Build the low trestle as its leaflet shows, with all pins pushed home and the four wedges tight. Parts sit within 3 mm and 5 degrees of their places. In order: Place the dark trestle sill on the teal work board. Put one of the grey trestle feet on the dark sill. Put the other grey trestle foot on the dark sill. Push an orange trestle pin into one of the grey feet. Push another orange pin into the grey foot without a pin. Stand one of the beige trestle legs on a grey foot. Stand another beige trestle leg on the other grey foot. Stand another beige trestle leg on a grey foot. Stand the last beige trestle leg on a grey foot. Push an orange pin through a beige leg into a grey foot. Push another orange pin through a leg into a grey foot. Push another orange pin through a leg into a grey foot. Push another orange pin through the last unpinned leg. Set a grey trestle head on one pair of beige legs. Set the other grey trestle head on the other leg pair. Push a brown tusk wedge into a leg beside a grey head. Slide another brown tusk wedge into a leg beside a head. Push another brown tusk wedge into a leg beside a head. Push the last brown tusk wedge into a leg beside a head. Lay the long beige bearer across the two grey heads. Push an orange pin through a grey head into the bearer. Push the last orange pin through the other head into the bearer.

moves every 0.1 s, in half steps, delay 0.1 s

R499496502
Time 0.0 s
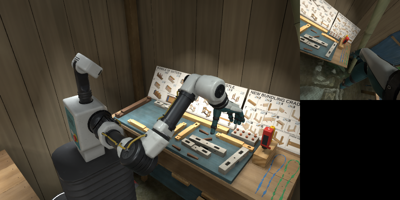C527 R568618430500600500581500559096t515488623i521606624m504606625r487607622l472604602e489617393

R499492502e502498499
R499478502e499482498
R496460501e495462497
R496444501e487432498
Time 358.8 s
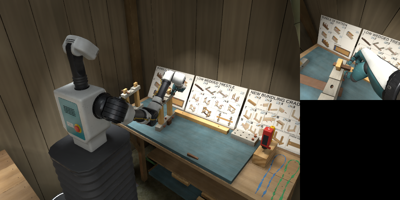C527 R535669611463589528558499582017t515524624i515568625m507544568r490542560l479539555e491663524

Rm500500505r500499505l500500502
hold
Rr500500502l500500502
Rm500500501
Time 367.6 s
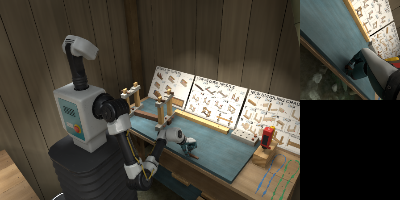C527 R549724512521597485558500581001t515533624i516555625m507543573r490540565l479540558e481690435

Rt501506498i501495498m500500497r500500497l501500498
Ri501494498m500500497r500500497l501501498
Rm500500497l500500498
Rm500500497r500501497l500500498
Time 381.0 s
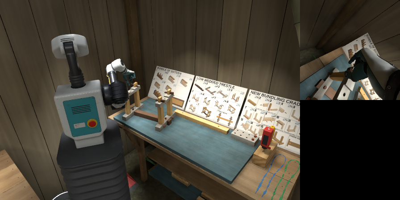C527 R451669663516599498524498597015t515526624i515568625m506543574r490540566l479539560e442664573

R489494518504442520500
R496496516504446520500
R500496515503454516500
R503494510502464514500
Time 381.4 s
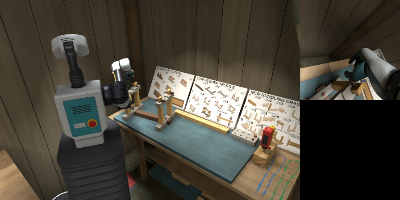C527 R448669667503600503486498599015t515526624i515568625m506543574r490540566l479539560e453663575

R501494504501478510500
R502494499
R503496495
R506496492
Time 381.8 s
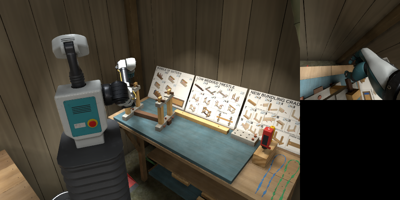C527 R449669668497600503473496596015t515526624i515568625m506543574r490540566l479539560e457662576

R508498491
R508498493
R508496493
R506496494
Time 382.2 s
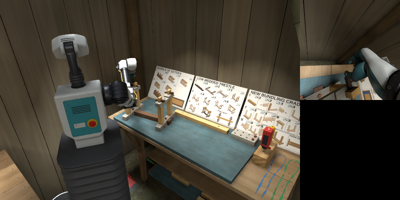C527 R451669667497600503474496596015t515526624i515568625m506543574r490540566l479539560e459663575

R505496494
hold
hold
R499496496
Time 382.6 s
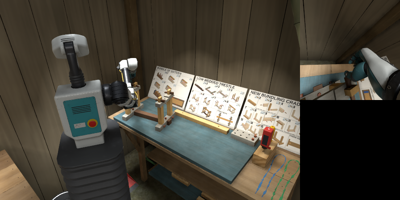C527 R452669667497600503473496596015t515526624i515568625m506543574r490540566l479539560e459663575

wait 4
R501496496
hold
R503496495
hold
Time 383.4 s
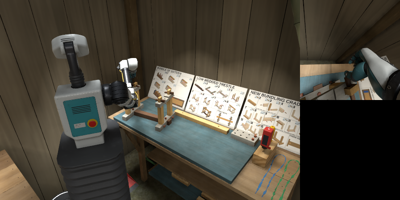C527 R452669667497600503474496596015t515526624i515568625m506543574r490540566l479539560e460664575

R501496498
R501496496
R501496496
R501496496
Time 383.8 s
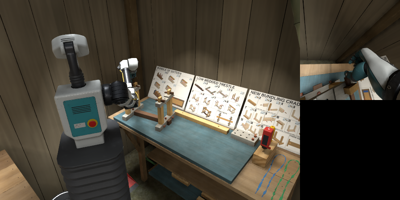C527 R453669666497600503474496596015t515526624i515568625m506543574r490540566l479539560e461664575

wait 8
R497496497
hold
hold
hold
R492486500
R487478504
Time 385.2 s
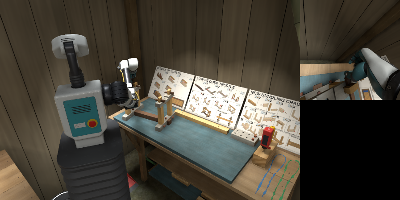C527 R453669666497600503474496596015t515526624i515568625m506543574r490540566l479539560e460664575

R478464511
R474460512
R480468508
hold
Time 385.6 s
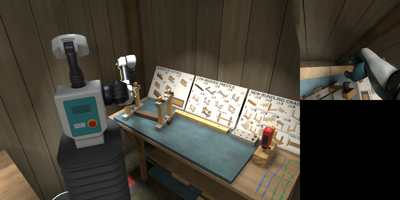C527 R448662669497600503473496596015t515526624i515568625m506543574r490540566l479539560e456659578

hold
hold
hold
hold
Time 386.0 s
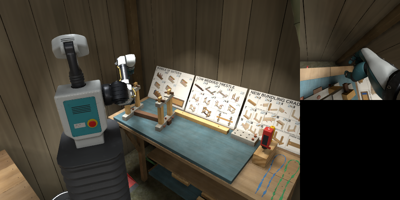C527 R449662669497600503474496596015t515526624i515568625m506543574r490540566l479539560e456659578

Rt500496501i500505501m500500504
Rt500485502i501516502m499505522
Rt500472501i504528501m498528544
Rt500470498i505526499m498552543
Rt500478497i506519497m501555525
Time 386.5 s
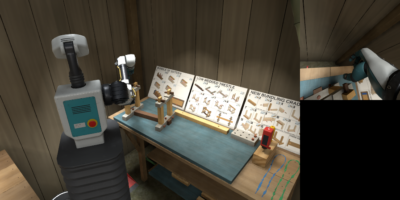C527 R448662669497600503474496596056t515504626i518592627m504559612r490540566l479539560e456659578

Ri505510497m502532505
Ri503505499m502515500
hold
hold
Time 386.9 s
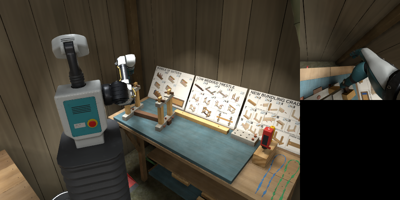C527 R448662669497600503474496596096t515489623i523606624m506605625r490540566l479539560e456659578

hold
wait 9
R527466492501508502500t500514501i500487501m500491499
R560438484501518504500t500516501i500484501m500488499
R599422476500530508500t500514500i500487500m500489499
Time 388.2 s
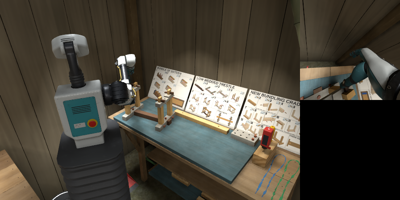C527 R452659668496600503477496597087t515497624i523597625m506601625r490540566l479539560e460657579

R616430469500536513500t500512500i500488500m500487500
R610450471500534513500t500507500i500494500m500487500
R587472476499526509500t500506500i500494500m500489500
R546490486499516504500t500503500i500496500m500495500
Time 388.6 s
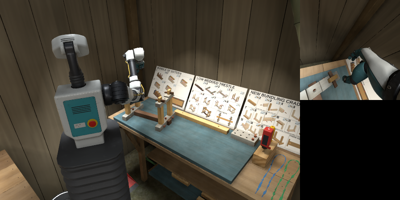C527 R473648664490599505499495600059t515510624i523584625m506584625r490540566l479539560e476655578

R515494493t500503500i500498500m500500501
Rt501508500i500496500m500498500r500500498l500500498
Rt500502500i500498500m500498500r499500500l500500499
Rt500498500i501500500m500499500r500500501l500500501
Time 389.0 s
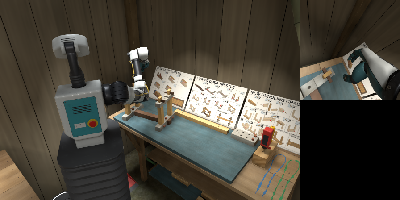C527 R476647663488599505504495600049t515517624i523580625m506581625r490540565l479539559e477655578

Ri500501500l500500501 B498499499
Rt500498500i500501500 B493495494
B486489487
B480483480
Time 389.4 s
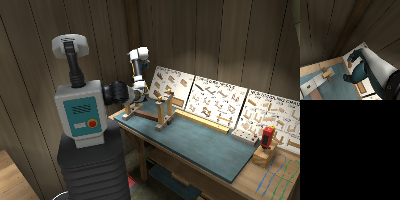C527 R480648661489599505505495600052t515513624i524580625m506580625r490540566l479539560e483655574

B474479475
B469477470
B466475468
B465474467
